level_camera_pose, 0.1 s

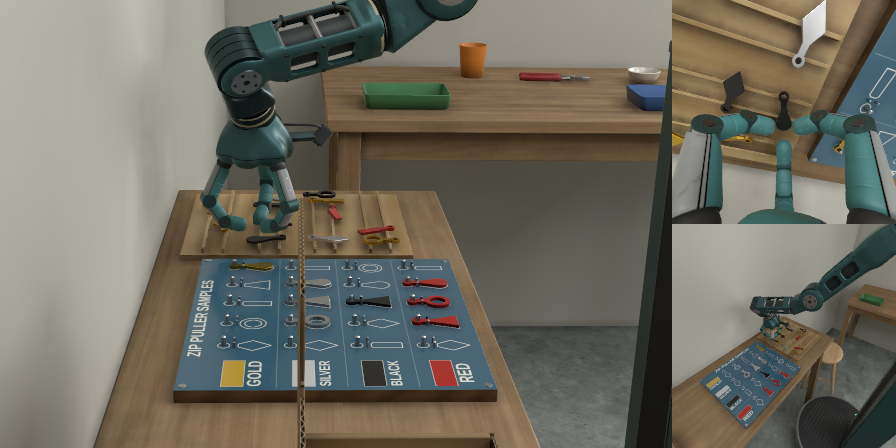R -97 470 1336, 0 100 0, -20 0 -98, 24, tips 0 -20 137, 17 10 137, -18 10 137. Base. Camera 1302, 1 33 95, 100 -2 0
R476618584500600500480500402024t500500500i500500500m500500500 B500500500

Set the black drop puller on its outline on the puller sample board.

R475620584500600500479500402024t500500501
